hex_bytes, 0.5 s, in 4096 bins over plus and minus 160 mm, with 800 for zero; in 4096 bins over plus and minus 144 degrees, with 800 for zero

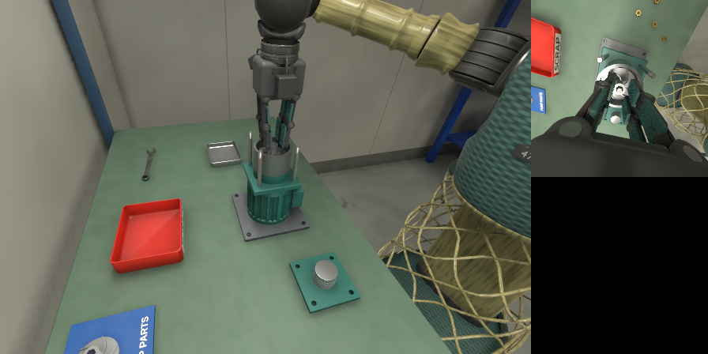R 29 252 466, 0 100 0, 96 0 29, 22. Camera 1234, 3 61 79, 100 -5 0

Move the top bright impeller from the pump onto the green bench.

8017F58A6800800800CDB
